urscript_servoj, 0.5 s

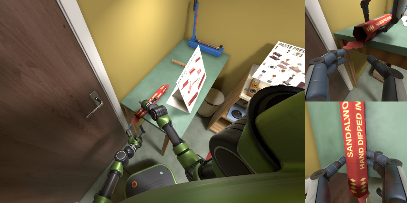R joints -9 -10 105 17 -34 145, 550 -138 856, 44 -2 -90, -78 -50 -37, 45, tips 0 -31 145, 12 31 146, -12 30 147. L joints -34 -18 86 94 -23 -13, 452 -30 812, 93 -27 -24, -32 -93 -20, 50, tips 0 34 145, 12 -33 146, -12 -33 146. Torso joints 668. Base. Head -20 57. Camera 97 -24 1660, 51 -19 -84, -34 -94 0
servoj([-0.1642, -0.1680, 1.8388, 0.3012, -0.5886, 2.5337]) # right
rq_move(165) # right
set_thumb([0.000, -0.031, 0.145]) # right
set_index([0.012, 0.031, 0.146]) # right
set_middle([-0.012, 0.030, 0.147]) # right
servoj([-0.5879, -0.3147, 1.5067, 1.6493, -0.3998, -0.2216]) # left
rq_move(154) # left
set_thumb([0.000, 0.034, 0.145]) # left
set_index([0.012, -0.033, 0.146]) # left
set_middle([-0.012, -0.033, 0.146]) # left
set_torso([0.668])
set_base([0.000, 0.000, 0.0000])
set_head([-0.3506, 0.9986])

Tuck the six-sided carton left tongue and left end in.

rq_move(195) # right
set_thumb([0.000, -0.023, 0.143]) # right
set_index([0.012, 0.024, 0.145]) # right
set_middle([-0.012, 0.024, 0.146]) # right
servoj([-0.5908, -0.3220, 1.5287, 1.6158, -0.3962, -0.1843]) # left
rq_move(153) # left
set_middle([-0.012, -0.032, 0.146]) # left
set_base([0.000, 0.000, 0.0002])
set_head([-0.3524, 0.9986])
